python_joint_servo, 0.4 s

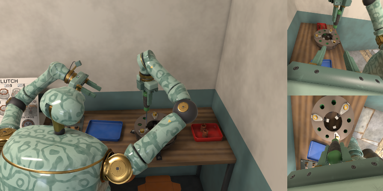R joints 150 43 -103 93 -109 134 45, 508 -240 273, 2 -2 -100, -69 -72 0, 29. L joints 96 35 -46 108 -90 78 142, 494 9 286, 0 -91 -42, -100 0 0, 52. Torso joints 169. Base. Camera -515 -482 991, 81 21 -55, 26 -97 2
right.servo_j([2.622, 0.746, -1.795, 1.617, -1.897, 2.331, 0.780])
right.gripper.move(0.029)
left.servo_j([1.681, 0.604, -0.808, 1.889, -1.574, 1.354, 2.477])
left.gripper.move(0.052)
torso.move(0.169)
base.move(0.000, 0.000, 0.000)

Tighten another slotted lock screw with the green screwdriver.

right.servo_j([2.662, 0.756, -1.843, 1.633, -1.823, 2.265, -0.052])
right.gripper.move(0.000)
